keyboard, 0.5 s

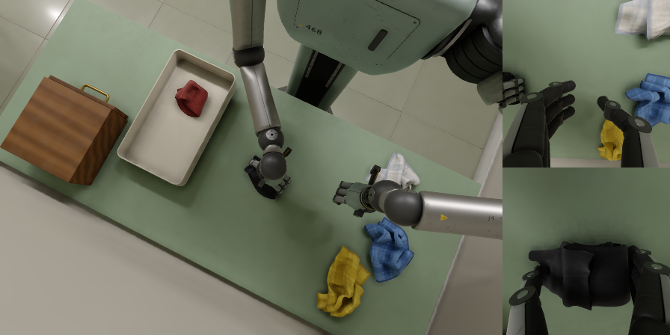R 59 985 110, 0 100 1, 80 0 -60, 125, tips 0 -73 145, 23 70 147, 0 69 147, -23 70 147. L 306 871 21, -1 100 0, 89 1 -46, 34, tips 0 26 145, 23 -25 147, 0 -25 146, -23 -25 146. Base. Camera 1783, 0 99 14, 100 0 0

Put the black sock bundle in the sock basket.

R> d2 s1 x35 thumb 0 12 0 index 0 -17 0 middle 0 -18 0 ring 0 -17 0 L> x1
